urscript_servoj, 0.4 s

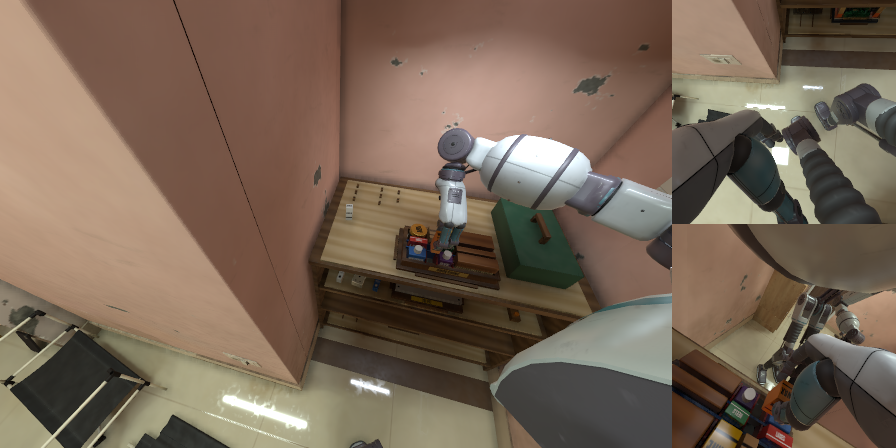R joints 49 72 -39 101 105 -107 -121, 470 -477 924, 0 1 -100, -84 54 1, 31, tips 21 33 153, 34 85 154, 9 84 155. L joints -24 15 -15 133 7 -101 24, 73 144 673, -78 -5 -63, -63 -3 78, 119, tips 21 14 152, 30 -130 154, 6 -130 154. Torso joints 509. Base. Camera 168 -28 1477, 62 -24 -75, -36 -93 0
servoj([0.8619, 1.2481, -0.6770, 1.7638, 1.8251, -1.8691, -2.1133]) # right
rq_move(188) # right
set_thumb([0.021, 0.033, 0.153]) # right
set_index([0.034, 0.085, 0.154]) # right
set_middle([0.009, 0.084, 0.155]) # right
servoj([-0.4108, 0.2637, -0.2540, 2.3179, 0.1234, -1.7606, 0.4235]) # left
rq_move(0) # left
set_thumb([0.021, 0.014, 0.152]) # left
set_index([0.030, -0.130, 0.154]) # left
set_middle([0.006, -0.130, 0.154]) # left
set_torso([0.509])
set_base([0.000, 0.000, 0.0000])

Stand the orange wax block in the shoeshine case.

servoj([0.8730, 1.2509, -0.6946, 1.7609, 1.8212, -1.8698, -2.1233]) # right
rq_move(219) # right
set_thumb([0.022, 0.044, 0.151]) # right
set_index([0.033, 0.079, 0.153]) # right
set_middle([0.008, 0.078, 0.152]) # right
servoj([-0.4093, 0.2638, -0.2539, 2.3218, 0.1226, -1.7625, 0.4238]) # left
set_torso([0.508])
set_base([0.000, 0.000, 0.0001])
